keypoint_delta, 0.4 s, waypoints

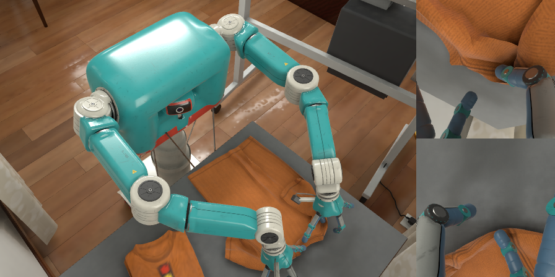R 199 1028 289, 27 93 -25, -61 36 70, 33, tips 0 -23 123, 94 0 111, 0 24 123, -93 0 112. L 355 1024 426, 22 93 -30, -52 37 77, 34, tips 0 24 123, 96 0 108, 0 -23 123, -94 0 110. Base. Camera 1841, 0 81 59, 100 0 0

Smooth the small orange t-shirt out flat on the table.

R489418504497502503497500504t500499500i503500497m500500500r496500496 L497417513501499498496503505t500500500i499500500m500500500r497500497 B500500500
